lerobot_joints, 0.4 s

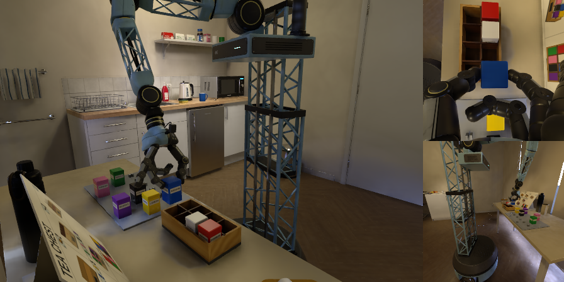R joints 10 78 32 114 -5 -3 -14, 499 326 164, -10 52 -85, 95 29 7, 43, tips 0 -33 176, 30 115 165, 0 33 179, -30 -26 119. Torso joints 823. Base. Camera 648 1060 481, -35 -90 -25, -93 37 -2
{"j1.pos": 9.6, "j2.pos": 77.8, "j3.pos": 32.1, "j4.pos": 113.9, "j5.pos": -4.6, "j6.pos": -2.8, "j7.pos": -13.5, "grip.pos": 28, "thumb_x.pos": 0.0, "thumb_y.pos": -32.9, "thumb_z.pos": 176.2, "index_x.pos": 30.3, "index_y.pos": 115.4, "index_z.pos": 164.5, "middle_x.pos": 0.0, "middle_y.pos": 33.1, "middle_z.pos": 178.8, "ring_x.pos": -30.3, "ring_y.pos": -25.5, "ring_z.pos": 118.9, "t1.pos": 823.4, "forward.pos": 0.0, "left.pos": 0.0, "turn_left.pos": 0.0}

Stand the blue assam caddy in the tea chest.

{"j1.pos": -1.4, "j2.pos": 75.0, "j3.pos": 28.7, "j4.pos": 111.5, "j5.pos": 1.1, "j6.pos": -0.9, "j7.pos": -8.3, "grip.pos": 18, "thumb_x.pos": 0.0, "thumb_y.pos": -23.1, "thumb_z.pos": 174.1, "index_x.pos": 30.3, "index_y.pos": 116.0, "index_z.pos": 164.0, "middle_x.pos": 0.0, "middle_y.pos": 19.0, "middle_z.pos": 175.0, "ring_x.pos": -30.3, "ring_y.pos": -25.2, "ring_z.pos": 119.1, "t1.pos": 823.4, "forward.pos": 0.2, "left.pos": 0.0, "turn_left.pos": 0.0}
